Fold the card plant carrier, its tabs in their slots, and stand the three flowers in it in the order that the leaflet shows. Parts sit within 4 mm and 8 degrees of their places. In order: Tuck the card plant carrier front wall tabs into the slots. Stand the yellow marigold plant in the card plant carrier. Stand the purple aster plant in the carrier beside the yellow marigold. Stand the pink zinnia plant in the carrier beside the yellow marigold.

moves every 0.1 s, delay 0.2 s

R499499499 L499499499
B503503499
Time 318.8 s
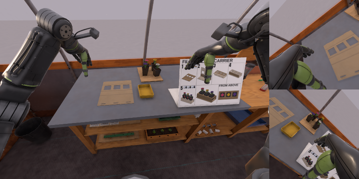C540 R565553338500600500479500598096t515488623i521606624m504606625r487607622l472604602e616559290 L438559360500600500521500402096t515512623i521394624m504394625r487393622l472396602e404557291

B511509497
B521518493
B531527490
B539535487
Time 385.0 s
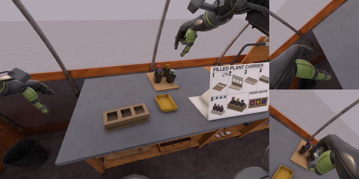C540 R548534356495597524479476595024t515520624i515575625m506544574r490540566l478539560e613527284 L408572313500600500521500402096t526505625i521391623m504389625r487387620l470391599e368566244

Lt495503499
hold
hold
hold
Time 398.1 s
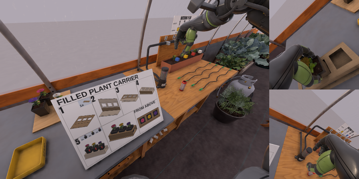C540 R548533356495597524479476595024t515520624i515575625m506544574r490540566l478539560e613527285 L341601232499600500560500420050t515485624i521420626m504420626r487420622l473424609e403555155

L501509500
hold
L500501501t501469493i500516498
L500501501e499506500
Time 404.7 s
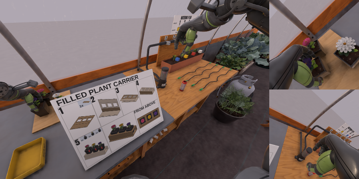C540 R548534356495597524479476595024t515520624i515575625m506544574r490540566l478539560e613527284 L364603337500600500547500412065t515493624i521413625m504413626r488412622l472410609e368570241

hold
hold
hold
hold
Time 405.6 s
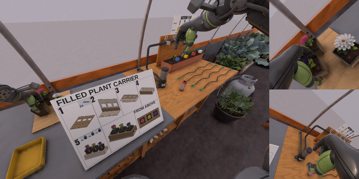C540 R548534356495597524479476595024t515520624i515575625m506544574r490540566l478539560e613527284 L364604337500600500547500412053t515487624i521419626m504419626r488419622l473419609e368570241

Lt501477496i500515498m500509499r500503499
Lt503461489i499523496m500512497r500505499
L501491499t503457486i499524495m500513497r500506499
L501480499t503457486i499525495m501514497l500502500
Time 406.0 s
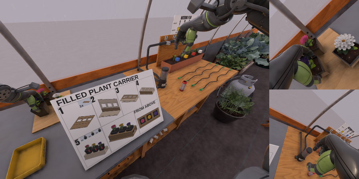C540 R548534356495597524479476595024t515520624i515575625m506544574r490540566l478539560e613527284 L364605337500600500547500412050t516485624i521420625m504420625r488420621l473423609e368570241

L501464499i500526495
L501450499
L500440496t502461488i500524495m500513497e501481511
L500435490500499500500t501466491i499520497m500512498e501478510
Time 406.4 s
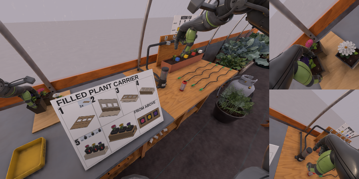C540 R548534356495597524479476595024t515520624i515575625m506544574r490540566l478539560e613527284 L365591337500600500547500412049t516485624i521420625m504420625r487420621l472424609e368567243

L501442474500498500500t501471493i499517497m500510498r500504500e497479495
L502457455500497500500t500475495i500515498m501509499r500503500
L501471441500495500500t500478495i500513498m501508498
L500479435500495500500t499479496
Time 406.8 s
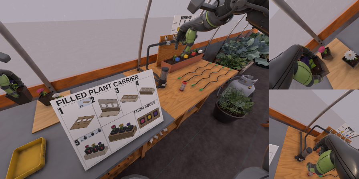C540 R548534356495597523479476595024t515520624i515575625m506544574r490540566l478539560e613527284 L365568327500600500550500413050t516485624i521420625m504420626r487420622l472425609e367558240

L499488432500495500500
L496496431499494499500t500471493i500517497m500509498r501504500
L494501431499494499500t502464491i500520497m500511498
L493504431499495500500t503460488i499521496m500512497r501505499
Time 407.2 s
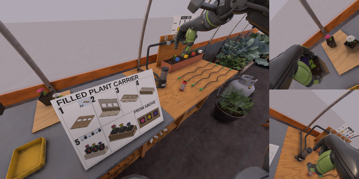C540 R548534356495597524479476595024t515520624i515575625m506544574r490540566l478539560e613527284 L364562299500600501557501418050t515486624i521421625m504420625r487420622l472425609e365555216

L493509433499497500500t503459487i499522495e527488420
L492513434500498499500t503460488e535496425
L491516435500499499500t502462489i500522496e541503432
L491517437t502465490i500520496m500511497r500504500e545509439
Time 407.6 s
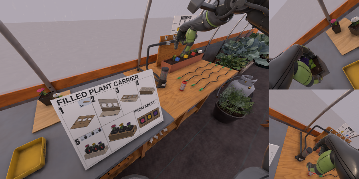C540 R548534356495597524479476595024t515520624i515575625m506544574r490540566l478539560e613527285 L360566271500600500561501421050t515485624i521420625m504420625r488420621l472425609e376551182

L492526444t501468492i500517497m500510498e545513450
L494537455t501472494i499515498m500509499r500503500e541517461
Re500500500 L496540471499499500500t500474495m501508499e532516474
L499535488t500476495i500514498e518512487
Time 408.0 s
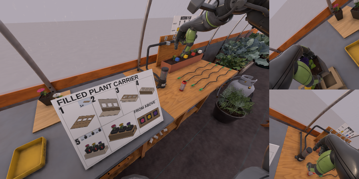C540 R548534356495597524479476595024t515520624i515575625m506544574r490540566l478539560e613527285 L357578247500600501561500421050t515485624i521420625m504420625r488420622l472425609e394556160

L500522498t500477495i500513498
L500509501m500508498
L500501501500500500500t501471493i499517497m500509497
Lt502465491i499519497m500511497r500504499
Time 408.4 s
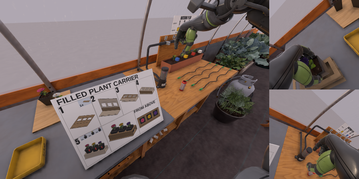C540 R548533356495597524479476595024t515520624i515575625m506544574r490540566l478539560e613527285 L356588243500600500562500421050t515486624i521420625m504420626r488420622l472425609e399559156

Lt502462489i500521496r500505499
Lm500512498
hold
L500499503
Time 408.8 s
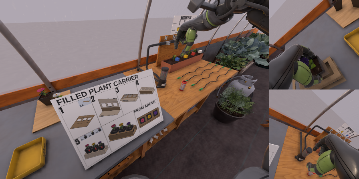C540 R548533356495597524479476595024t515520624i515575625m506544574r490540566l478539560e613527285 L356589243500600500562500421050t515485624i521421625m504420625r488421621l472425609e400560156

Lt502465491i499519497m501511498r500504500
Lt501469492i499518497m501510497
Lt501472494i499516498m500509498r500503500
Lt501474495i500515498
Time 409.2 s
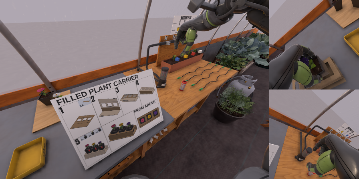C540 R548533356495597524479476595024t515520624i515575625m506544574r490540566l478539560e613527285 L356589243500600500562500421050t515485624i521420625m504420626r487420622l472425609e399559157

L500502501t500475495i500514498m500508498
L500513501t500476495
L500525501499501501500
L500531502t501470493i500516497m501509498
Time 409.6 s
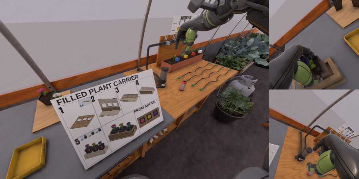C540 R548533356495597524479476595024t515520624i515575625m506544574r490540566l478539560e613527285 L356591243500600500562500421050t515486624i521420625m504420625r487420622l472425609e399560156

L501530503t502466491i500519496m501511497r501504499e504508497
L501524502t502464490i500520496
L500517501
L500509501
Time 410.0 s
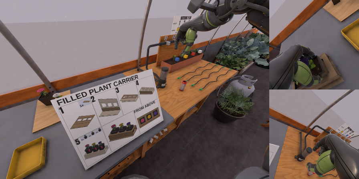C540 R548534356495597524479476595024t515520624i515575625m506544574r490540566l478539560e613527285 L356604244500600499561500421050t515486624i521421625m504421625r488420621l472425609e401563156

Lr500504500
Lt502466491i499518497m500510498
Lt502468492
Lt501478496i499512499m500507499r500503500
Lt500493500i500504500m500502500r500501500
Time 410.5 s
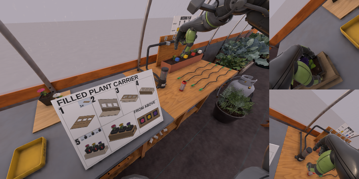C540 R548534356495597524479476595024t515520624i515575625m506544574r490540566l478539560e613527285 L356606244499600499561500421050t515486624i521421625m504420625r488420622l472425609e401563156

Lt500501500i500499500m500499500r500499500l500499500
Lt500503500i501497500m500497500r500496500l500496500
Lt500505500i500495500m500495500r500494500l500493500
Lt500514499i500486499m500486499r500487500l500484499
Lt500511500i500490500m500491500r500491500
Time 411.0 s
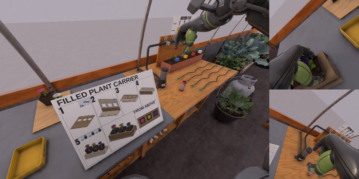C540 R548534356495597524479476595024t515520624i515575625m506544574r490540566l478539560e613527285 L356606244499600499561500421055t515489624i522418626m504418626r488418622l472422609e401563156

Lt500506500i500495500
L500496501l500498499
L500485500t500498500
L500471500
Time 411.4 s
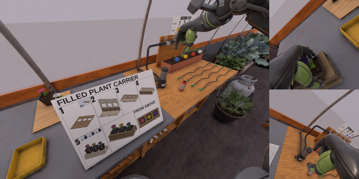C540 R548534356495597524479476595024t515520624i515575625m506544574r490540566l478539560e613527285 L356606244499600499561500421077t515500624i521408625m504408625r488408622l472408608e401563156

L500456501e493494504
L502448507500502500500
L511455525500506500500
L517469544500510500500
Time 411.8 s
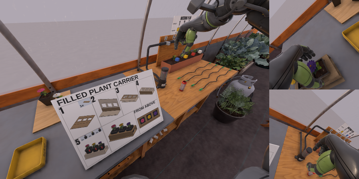C540 R548534356495597524479476595024t515520624i515575625m506544574r490540566l478539560e613527285 L356592244499600500561500421074t515498624i521408626m504408625r488408622l473410609e398560157

L513483559500509499500
L505491565500505499500e453493552
L500494567500502500500
L499494566500501500500
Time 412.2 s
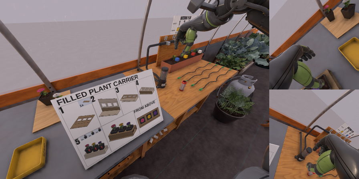C540 R547534356495597524479476595024t515520624i515575625m506544574r490540566l478539560e613527285 L361580263500600500551500414074t515498624i521408626m504408625r488408622l473410609e381554174

L499494565500501500500
L499495565
L499495565501501501500
L499494566
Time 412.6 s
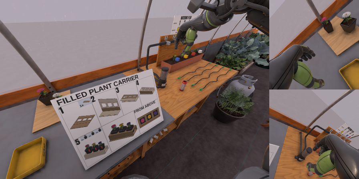C540 R548534356495597524479476595024t515520624i515575625m506544574r490540566l478539560e613527285 L361578291500600499550499413074t515498624i521408626m504408625r488408622l473410609e367554202

L498493566501501501500e496504568
Re500498500 L498495565e503501565
L499501565501502501500e507501561
L500508564501503501500e512502559
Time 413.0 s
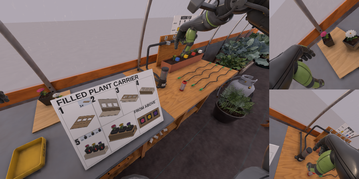C540 R548534356495597524479476595024t515520624i515575625m506544574r490540566l478539560e613527284 L360577319501600499548499412074t515498624i521408626m504408625r488408622l473410609e365557231

L499512562501504501500e516502555
L498513556501504501500e519501550
L498511544501503501500
L498506529
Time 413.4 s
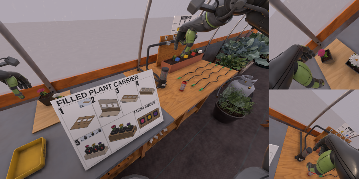C540 R548534356495597523479476595024t515520624i515575625m506544574r490540566l478539560e613527284 L360580347501600499544499410074t515498624i521408626m504408625r488408622l473410609e372557256

L498502513
L498499503
L499498499501501501500
hold
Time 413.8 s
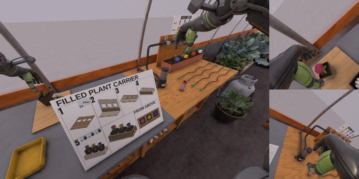C540 R548534356495597524479476595024t515520624i515575625m506544574r490540566l478539560e613527284 L360583357500600499542499409074t515498624i521408626m504408625r488408622l473410609e376557263

hold
hold
hold
L500498497
hold
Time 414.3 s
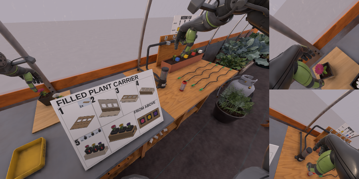C540 R548534356495597524479476595024t515520624i515575625m506544574r490540566l478539560e613527284 L360583358500600500542500409074t515498624i521408626m504408625r488408622l473410609e376557263

hold
hold
L500504500500506500500
L499511501500512500500
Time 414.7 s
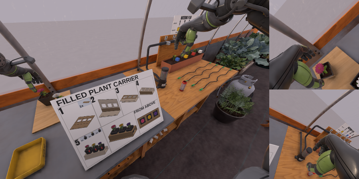C540 R548534356495597524479476595024t515520624i515575625m506544574r490540566l478539560e613527284 L359583357500600500542500409074t515498624i521408626m504408625r488408622l473410609e376557262

L498523501500511500500
L499532501501507500500
L500533500
L501530499
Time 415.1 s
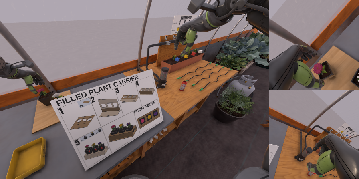C540 R548534356495597524479476595024t515520624i515575625m506544574r490540566l478539560e613527284 L359591358500600500529500404074t515498624i521408626m504408625r488408622l473410609e375562262

L501524498500500500500
L500518498
L500509499
hold
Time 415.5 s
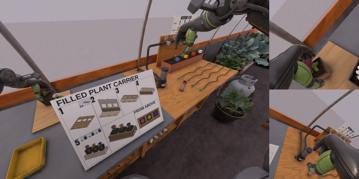C540 R548534356495597523479476595024t515520624i515575625m506544574r490540566l478539560e613527284 L359603358500600500528500404074t515498624i521408626m504408625r488408622l473410609e375567260

hold
hold
Lt500488500i500511500m500512500r500511500l500511500
hold
Lt500488500i500511500m500512500r500511500l500510500
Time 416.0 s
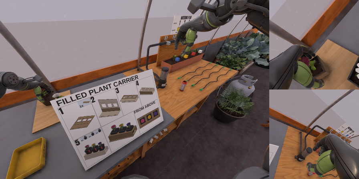C540 R548534356495597524479476595024t515520624i515575625m506544574r490540566l478539560e613527284 L359605358500600500528500404074t515498624i521409626m504408626r488408622l473410609e375567260

Lt500497500i500501500m500501500r500506500l499501499
Lt501484498i499508499m500504499r500504500
Lt502467493i499516498m500508498
Lt503457487i499522496m500512497r500506499
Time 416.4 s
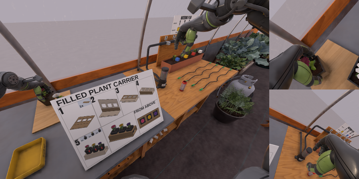C540 R548534356495597524479476595024t515520624i515575625m506544574r490540566l478539560e613527284 L359605358500600500528500404054t515488625i521419626m504419626r488420622l472421609e375567260

Lt503460487r500507499
L501492499t503458485i500527494m500516496l500504500
L501481499
L501465500t501460487i500526495e501484505
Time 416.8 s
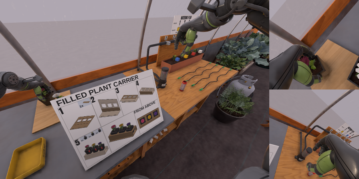C540 R548534356495597524479476595024t515520624i515575625m506544574r490540566l478539560e613527284 L359605358500600500528500404049t517484624i521419625m504419625r487420622l472421609e375567260

L501450500t500463489i499523496m501514497e502475507
L500440495t499468492i499519497m501512498r501505499e502474506
L496437487t498474494i500516498m501509498e501474501
L489449473500499500500t498478495i500514498m500508498r500504499
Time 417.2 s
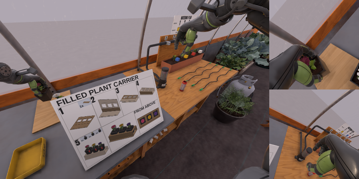C540 R548534356495597523479476595024t515520624i515575625m506544574r490540566l478539560e613527284 L359588358500600500528501404049t517485624i521420625m504420625r487421622l472424609e376558262

L479471454500498500500t498481497i500512499r500503499
L472488441500497500500t498481497m500507499
L469495437t499474495i500514498m501508499
L470497437500498499500t501467492i500517497m501510498r500504500
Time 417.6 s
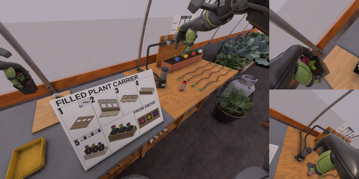C540 R548534356495597523479476595024t515520624i515575625m506544574r490540566l478539560e613527284 L353571344499600501530501404051t515486624i521420626m504421625r487421621l472424609e369554249

L472499437499497499500t503462490i500519497m500511498
L476498436499496500500t503462489i500519496m500511497
L481497434500495500500
L485496432500494500500t503464490r501505499
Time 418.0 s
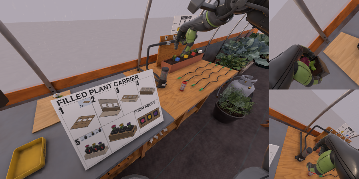C540 R548534356495597524479476595024t515520624i515575625m506544574r490540566l478539560e613527284 L340570317500600500534500406050t514486624i521421626m504421626r487421622l472424609e365556226

L488495432500494500500t503466491i499519497
L490496432499494500500t502468492i499518497m500511498e511497444
L490496433499493499500t502471493i499516497m500510498r500504500e516501447
L490497433500493499500t501473494i500515497m500509498
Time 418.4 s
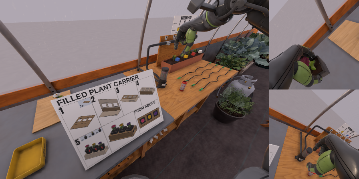C540 R548534356495597524479476595024t515520624i515575625m506544574r490540566l478539560e613527284 L334569289499600501542501409050t515486624i521421625m504421625r488421622l472424609e368554200

L490496433499493500500t501474495i500514498
L491496432499493500500t501475495m500508498
L491497433500493500500
L493502433500493500500e526508464
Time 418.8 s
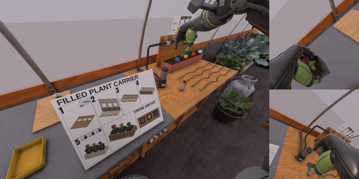C540 R548534356495597524479476595024t515520624i515575625m506544574r490540566l478539560e613527285 L329568260499600500551501414050t515486624i521420625m504421625r488421622l472424609e377554180

L496508434499494500500t501470493i500516497m501510498e528510466
L499520441499495499500t502466491i499518497m501511498r500505499e529513470
L501535453499496499500t502465491i499519497e530519473
L502541471500497500500
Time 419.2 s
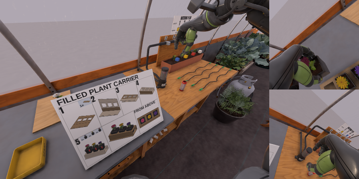C540 R548533356495597524479476595024t515520624i515575625m506544574r490540566l478539560e613527285 L326571231499600501559501419050t515486624i521421625m504421625r488421622l472424609e389558165

L501537489
L500526499t502466491
L501511502t502467492i500518497m500510498
Lt502468492i500517497
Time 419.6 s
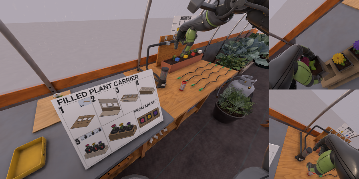C540 R548533356495597524479476595024t515520624i515575625m506544574r490540566l478539560e613527285 L326587220500600501562501421050t515486624i521421625m504421625r487421622l472424609e397565159

L501498501t501469493
Lt501470493i500516497m500509498r500504499
Lt501471493
hold
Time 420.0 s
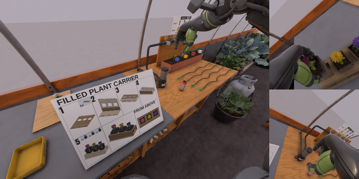C540 R548534356495597524479476595024t515520624i515575625m506544574r490540566l478539560e613527285 L326589220500600501562501421050t515486624i521421625m504421625r487421622l472424609e397566159

L500499503
hold
L501499503
hold
hold
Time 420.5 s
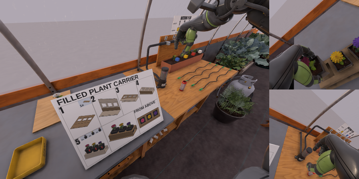C540 R548534356495597524479476595024t515520624i515575625m506544574r490540566l478539560e613527285 L326589221500600501562501421050t515486624i521421625m504421625r487421621l472424609e397566159

L500511500
L500525499499501500500
L501531499
L501530500
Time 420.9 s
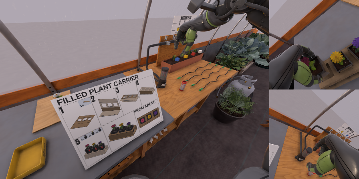C540 R548534356495597524479476595024t515520624i515575625m506544574r490540566l478539560e613527285 L326593221500600500562500421050t515486624i521421625m504421625r487421621l472424609e397567159

L501524500
L501517500e503510500
L501508501
L500502501
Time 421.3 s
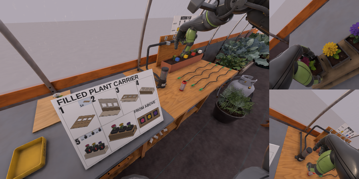C540 R548533356495597524479476595024t515520624i515575625m506544574r490540566l478539560e613527285 L326605220500600500561500421050t515486624i521421625m504421625r487421621l472424609e400571158

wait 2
L501500501t501477496i499511499m500507499r501503500
Lt500492500i500504500m500502500r500501500
Lt500501500i500499500m500499500r500499500l500499500
L500500501t500503500i500497500m500497500r500497500l500496500
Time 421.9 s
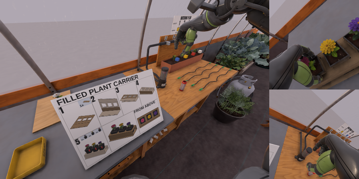C540 R548534356495597524479476595024t515520624i515575625m506544574r490540566l478539560e613527285 L326606220500600500561500421051t515486624i521420625m504420626r488421622l472424609e400572158

Lt500505500i500495500m500495500r500495500l500494500
Lt500514500i500486500m500486500r500487500l500483499
Lt500511500i500490500m500490500r500490500
Lt501506500i500495500m500495500l501491499
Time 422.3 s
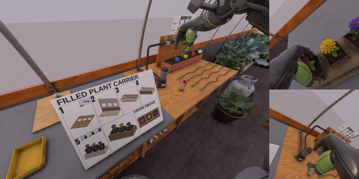C540 R548534356495597524479476595024t515520624i515575625m506544574r490540566l478539560e613527285 L326606220500600500561500421064t514493625i521413626m504414626r487414622l472416609e400572158

L501497501
L501487501t500498500
L501475501
L500462502
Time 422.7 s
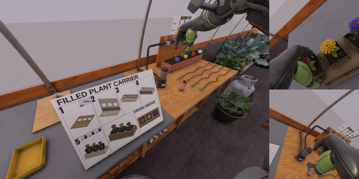C540 R548533356495597524479476595024t515520624i515575625m506544574r490540566l478539560e613527285 L326604220500600500561500421075t515499625i521408626m504409626r487408622l473408608e400571158

L500453501
L499447499
L496444496e487481508
L493446493e486482510
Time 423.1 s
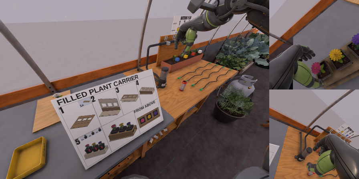C540 R548534356495597524479476595024t515520624i515575625m506544574r490540566l478539560e613527285 L326586220500600500561500421074t515498625i521408626m504409626r487408622l473408608e396564159

L491452490
L492462491
L495474494
L498486498
